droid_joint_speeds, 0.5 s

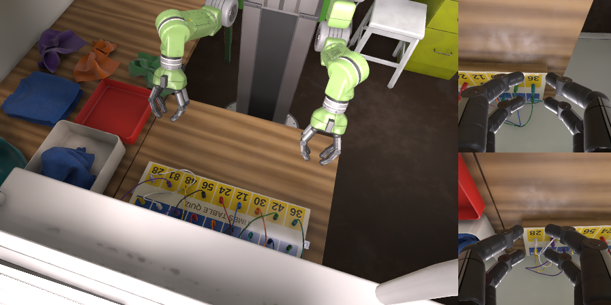R joints 9 -32 32 120 148 113 46, 426 -231 166, 48 1 -88, 0 100 1, 26, tips 18 -21 146, 18 21 147, -18 21 146, -18 -21 146. L joints 8 -28 28 122 145 115 45, 433 229 169, 48 0 -88, 0 100 0, 26, tips 18 21 147, 18 -21 146, -18 -21 147, -18 21 147. Torso joints 749. Base. Camera 911 99 942, -46 -13 -88, -30 95 2

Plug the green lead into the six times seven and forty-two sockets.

[0.00, 0.00, 0.00, 0.00, 0.00, 0.00, 0.00, 0.79, 0.000, 0.000, 0.000, 0.000, 0.000, 0.000, 0.000, 0.000, 0.000, 0.000, 0.000, 0.000, 0.01, -0.03, 0.00, 0.03, 0.00, 0.01, -0.01, 0.80, 0.000, 0.000, 0.000, 0.000, 0.000, 0.000, 0.000, 0.000, 0.000, 0.000, 0.000, 0.000, 0.000, 0.000, 0.000, 0.000]
